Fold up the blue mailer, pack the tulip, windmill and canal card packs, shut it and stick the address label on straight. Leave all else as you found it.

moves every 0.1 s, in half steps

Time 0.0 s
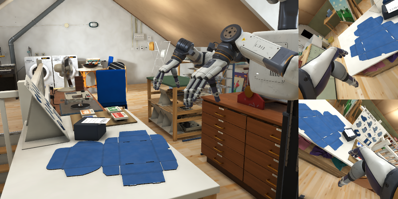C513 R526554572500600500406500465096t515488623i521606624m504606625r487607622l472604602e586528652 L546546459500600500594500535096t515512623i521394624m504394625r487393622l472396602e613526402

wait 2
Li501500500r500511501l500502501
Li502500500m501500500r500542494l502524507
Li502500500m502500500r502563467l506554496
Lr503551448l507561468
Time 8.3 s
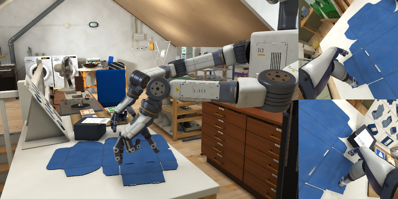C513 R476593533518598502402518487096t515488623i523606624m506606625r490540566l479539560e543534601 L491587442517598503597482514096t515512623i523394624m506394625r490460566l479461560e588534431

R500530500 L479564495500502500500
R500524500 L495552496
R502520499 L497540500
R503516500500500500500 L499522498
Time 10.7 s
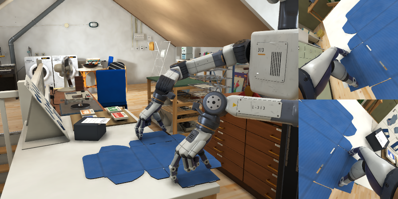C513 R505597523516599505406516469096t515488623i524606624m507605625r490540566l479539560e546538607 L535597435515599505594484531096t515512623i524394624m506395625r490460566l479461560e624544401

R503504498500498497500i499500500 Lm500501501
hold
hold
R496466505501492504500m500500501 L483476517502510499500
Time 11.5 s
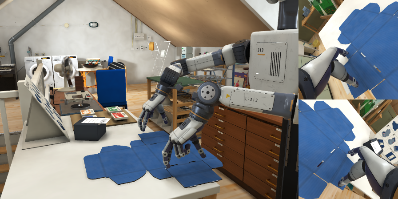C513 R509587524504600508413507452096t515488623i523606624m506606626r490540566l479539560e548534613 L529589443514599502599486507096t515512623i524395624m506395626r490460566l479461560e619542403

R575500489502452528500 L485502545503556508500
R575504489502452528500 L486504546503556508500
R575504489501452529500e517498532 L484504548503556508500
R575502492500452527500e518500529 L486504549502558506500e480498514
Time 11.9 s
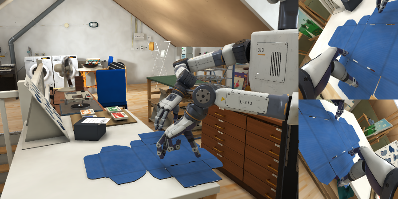C513 R521587521484598508430494428096t515488623i523606624m506606625r490540566l479539560e551535620 L526590451510599499596490474096t515512623i524395624m506394625r490460566l479461560e616542405

R573502493500452527500e520504528 L486504546500558507500e477496516
R575504492501452526500 L486504546501556509500
R574502490502452528500 L486504546503556508500
R573504493502454528500 L486506546503556508500
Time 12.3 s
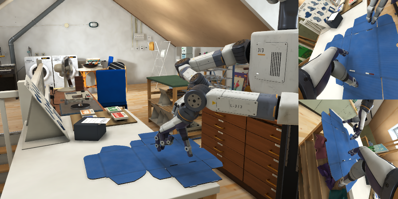C513 R536588519464593499460484410096t515488623i523606624m506606625r490540566l479539560e555536625 L523590460504600497579495438096t515512623i524395624m506394625r490460566l479461560e611543409

R572504491501452529500 L486506546500556507500
R569512491501454529500 L486510546500556507500
R566522486505456531500 L487518544502556506500
R558546474508460536500 L490534534502544506500
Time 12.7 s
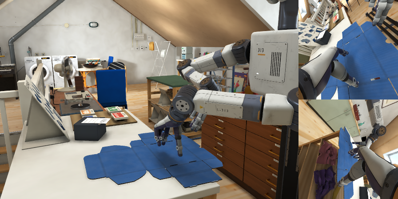C513 R551589517445582485499481402096t515488623i523606624m506606625r490540566l479539560e559539628 L520592471497600497545499411096t515512623i524395624m506394625r490460566l479461560e604545416

R547568462511466541500e495560455 L493548522501530504500
R539586455514470544500e494572443 L497548510500516503500
R530584452514472544500e498570438 L498538504
R503568456511478536500e495548447 L502526499
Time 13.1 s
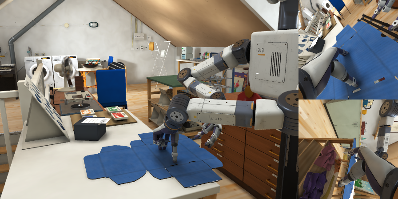C513 R559603508428565477525493403096t515488623i523606624m506606625r490540566l479539560e558552618 L519599474494600499532501405096t515512623i524395624m507394624r490460566l479461560e601548421

R471546459507484524500 L502524499
R449522470504492512500 Lm500499502
R452506480
R470498489 Lm500498502
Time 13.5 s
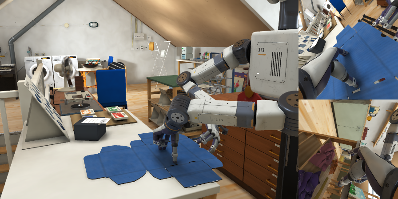C513 R552609502422557474532500405096t515488623i523606624m506606625r490540566l479539560e556555611 L519599474493600500532503405096t515513623i524395624m506395625r490460566l479461560e602549421

hold
Lt501498501
R496502501
Lm500497502
hold
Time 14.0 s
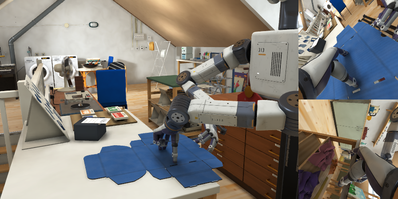C513 R551609501422557474532500405096t515488623i523606624m506606625r490540566l479539560e555554611 L519599474493600501532503405096t515513623i524395624m507395625r490460566l479461560e602549421

R496502501
R494504502 Lm500497501
Lt501498501
Lm499496500
hold
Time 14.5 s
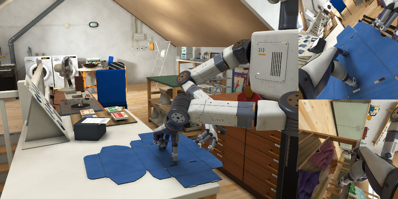C513 R550609501422557474532500405096t515488623i523606624m506606625r490540566l479539560e556554611 L519599474493600501532503405096t515512623i524395624m507394626r490460566l479461560e602549421

hold
R497486500 Lm499496500
R499470498500500497500
R497458500503500493500
R496458498502500489500
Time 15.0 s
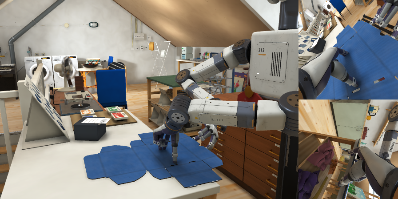C513 R551604501423559474532500405096t515488623i523606624m508606625r490540566l479539560e554551611 L519599474493600501532503405096t515512623i524395624m506394625r490460566l479461560e602549421

R490458497504500488500m498501500
R485458496504500488500 Lm499496501
R475458493504500488500m496501500e474450494
R471462491502502486500m495501500e475450493
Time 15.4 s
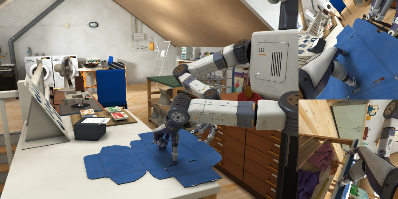C513 R550597501428565476533501405096t515488623i523606624m509606626r490540566l479539560e550543611 L519599474493600501532503405096t515512623i524395624m506394625r490460566l479461560e602549421

R466464490502502486500 Lm499495500
R463470489502502486500m495501499
R458476488501502487500m495501499
R454480486501502487500m494501499
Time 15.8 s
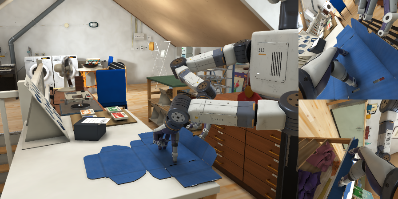C513 R544591499435572478533501405096t515488623i523606624m508606625r490540566l479539560e546534609 L519599474493600501532503405096t515512623i524395624m506394625r490460566l479461560e602548421

R451486486502502489500m494501500
R450492484504502488500m494501500
R450502484504502488500m495500501 Lm501496501
R450508484504502488500 Lt503499501
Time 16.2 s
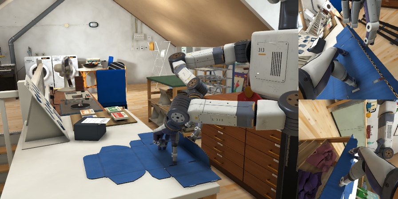C513 R537589496441578480533501406096t515488623i523606624m506607625r490540566l479539560e543527606 L519599474493600500532503405096t514511623i524395624m505393625r490460566l479461560e602548421

R451514486502504489500 Lt503500501
R455520488502504486500m496500500 Lt504500500
R459530490504502485500m498499500 Lm501497500
R463532492505502487500e488480469
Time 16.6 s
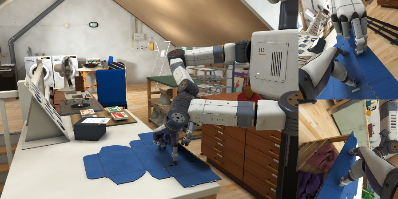C513 R530592494448584481533499406096t515488623i523606624m504607625r490540566l479539560e540522602 L519599474493600500532503405096t515512623i524395624m506393625r490460566l479461560e602549421

R469526495504504492500m499499501e491486477 Lt504500500m502497500
hold
Rm499499502 Lt503500500m503498500
Lm504499500
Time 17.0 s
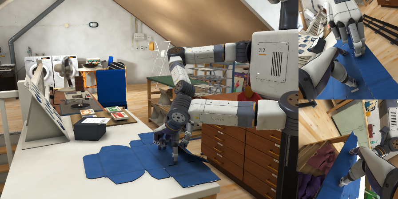C513 R529593493451585480534498406096t516487623i523606624m505606624r490540566l479539560e540520600 L519599474493600500532502405096t516513623i524395624m505392625r490460566l479461560e602549421

Rm499500502
R481522501 Lm504500501
R504508509509506491500t499501500m499500502 Lt502499500
R541488520512506482500
R565486537513504476500m501499502 L502524499t503499500m504500501
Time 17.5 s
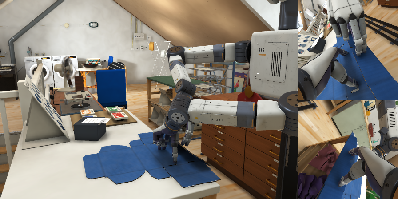C513 R532592495455588483532498405096t515488623i523606624m504608626r490540566l479539560e540518601 L518599474493600500532503405096t517513622i524395624m507392625r490460566l479461560e602549421

R573500556511502480500m501498501 Lt501498500m503501501
R542516581508502487500m501498501 Lt501496501
R500520600504502492500m501499499 Lt501496501m502502502
R466516612m501500499e543464589 Lt499496501
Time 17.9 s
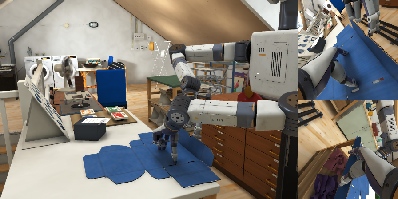C513 R542593509464592488531500405096t515488623i523606624m506606627r490540566l479539560e544516613 L518599474493600500533503405096t517512622i524394624m507392625r490460566l479461560e602549421

R457512616e551460586 Lt498496501e496498505
R454512613e557478585 Lm501503502e495500503
R454514605e563508583 Lt500496501
R452514588e556522566 Lt501497500
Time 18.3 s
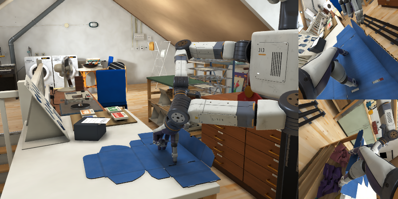C513 R534595532464593488531500405096t515488623i523606624m506606626r490540566l479539560e556512631 L518599474493600500533503406096t516511623i524395624m507392625r490460566l479461560e602548421

R454514567e542522546 Lt503497500m502504502
R463510538e520510522
R480506517e507504507
Lt503497501m501504501
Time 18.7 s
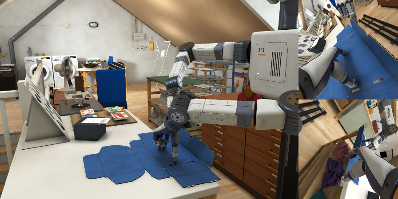C513 R527596541464593488531500405096t515488623i523606624m506606626r490540566l479539560e561514637 L518599474493600500532502405096t517511622i524395624m507392626r490460566l479461560e602548421

Lt502497501m501505501
hold
hold
R492504499 Lt501496501
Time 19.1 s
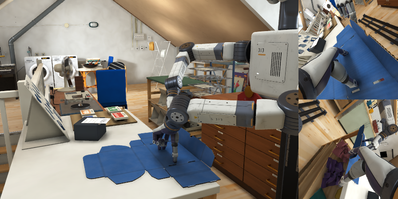C513 R527596541464593488531500405096t515488623i523606624m506606626r490540566l479539560e561514637 L518599474493600500532502405096t517512622i524395624m507393625r490460566l479461560e601548421

R485506496500500497500m500500499
R474502494503500493500 Lm501505502
R466494490503500490500
R459488483505500487500
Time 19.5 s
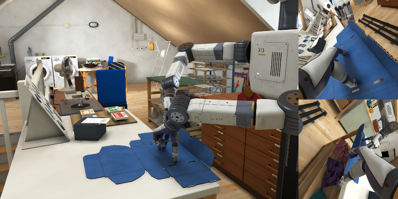C513 R524596540468594489531500405096t515488623i523606624m507606625r490540566l479539560e559515634 L518599474493600500532502405096t517512622i524395624m506393625r490460566l479461560e601548421

R456484475506500481500
R458482461508500477500
R463484450509500471500 Lt501497501m501506502
R475488440509500471500e449494424
